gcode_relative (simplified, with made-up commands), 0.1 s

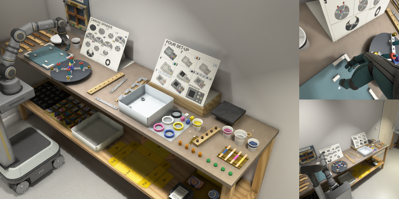R 533 -35 942, -7 56 -83, 11 -82 -56, 30, tips 12 18 105, 20 60 105, 6 60 106. Base. Camera -820 -2094 2248, 60 52 -61, 66 -75 -1

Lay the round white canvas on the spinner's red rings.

G91 G1 X1.9 Y9.0 Z-1.7 A2.2 B-0.1 C-3.3 S29.7
